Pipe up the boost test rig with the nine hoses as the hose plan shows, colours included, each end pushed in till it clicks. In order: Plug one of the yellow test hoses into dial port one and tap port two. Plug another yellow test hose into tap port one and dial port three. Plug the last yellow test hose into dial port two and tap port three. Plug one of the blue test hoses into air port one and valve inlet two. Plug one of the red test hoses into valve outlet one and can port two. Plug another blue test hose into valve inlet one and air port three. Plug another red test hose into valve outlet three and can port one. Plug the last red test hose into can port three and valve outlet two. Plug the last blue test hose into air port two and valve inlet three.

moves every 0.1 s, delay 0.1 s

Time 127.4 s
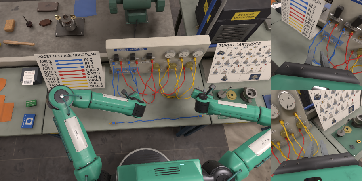C568 R606766358534566566589500454024e671702293 L481762348456567560580499560024e423682314

R507507476500519500500 L484513472499481500500e508511507
R507510476500519500500 L485515473500480500500e511505507
R506512477500519500500 L485516474500480500500e515503507
R505514478499519500500 L487517474500481500500e513506507
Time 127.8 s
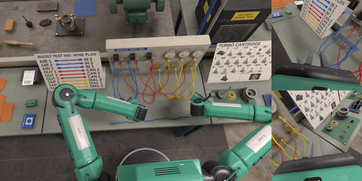C568 R609770350549566556575501434024e668702298 L475767338443567547563499578024e426684316

R505515479499518499500 L488518476500481500500e514503506
R504516479500518499500 L488520476500481500500e513505506
R504516479500518500500 L489519477500481500500e506513506
R503517479500518500500 L489520476499481500500
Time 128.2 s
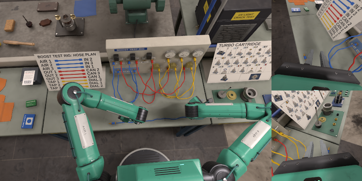C568 R611777341562566541555500416024e663706304 L470775328432567529539499592024e431686319

R503518480500518500500e489511512 L489521476499481500500
R504520480500518500500e490507511 L488523478500481500500
R506527484500518500500e491510511 L488529481500481500500
R507533488500518500500 L488535485500482500500
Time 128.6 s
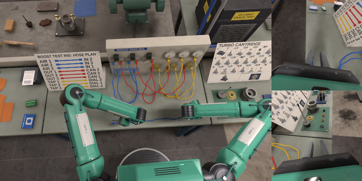C568 R613785333571567523531500405024e659711309 L466785319426567509512500599024e430695321

R508536493500516500500 L489537491500484500500
R508533497500512501500 L490534496500488500500
R505521499500506501500 L494522498500493500500
R501506499500502500500 L498507498
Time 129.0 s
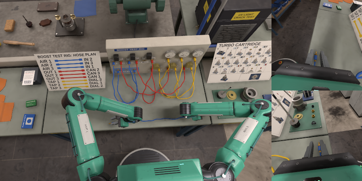C568 R617800331574567508510500401024e656719311 L462800316426567493491501600024e428708322

hold
hold
hold
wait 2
L500499500
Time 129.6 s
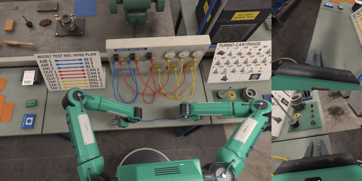C568 R617801331574567507510500400024e656720311 L462801316426567492490500599024e427709322

hold
hold
hold
R498512497 L501511500500501500500
R497524495 L502523501
